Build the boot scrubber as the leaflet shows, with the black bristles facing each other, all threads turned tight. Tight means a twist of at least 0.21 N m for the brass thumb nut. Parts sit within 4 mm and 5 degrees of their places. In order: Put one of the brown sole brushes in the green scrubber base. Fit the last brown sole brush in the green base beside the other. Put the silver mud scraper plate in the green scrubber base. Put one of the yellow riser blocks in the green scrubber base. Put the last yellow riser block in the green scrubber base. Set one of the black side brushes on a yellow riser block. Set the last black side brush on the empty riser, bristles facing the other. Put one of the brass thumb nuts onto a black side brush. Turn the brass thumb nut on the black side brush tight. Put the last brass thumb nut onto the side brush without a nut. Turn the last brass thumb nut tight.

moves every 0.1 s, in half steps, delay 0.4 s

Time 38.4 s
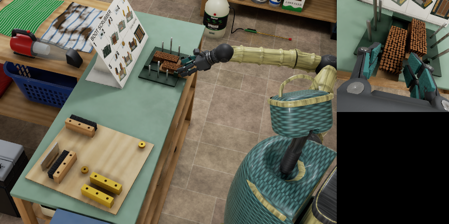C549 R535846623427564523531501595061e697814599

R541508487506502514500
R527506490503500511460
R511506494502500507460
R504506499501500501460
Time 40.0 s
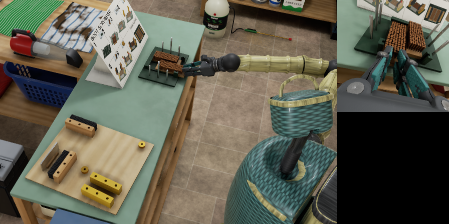C549 R538849622418550527532501595015e706816594

R487498504
R490498502
hold
hold
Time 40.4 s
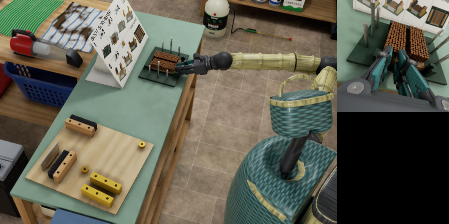C549 R530849625418550527532501595015e697815599

hold
R510490496
R518478493
R515460493
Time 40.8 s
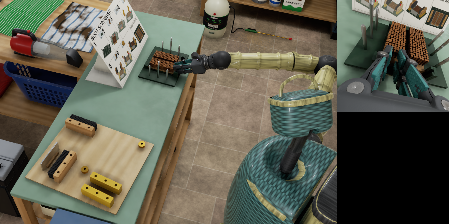C549 R529849625418550527532501595015e696815599

R506442497
R500422500e497498503
R499404499e493498504
R499404499
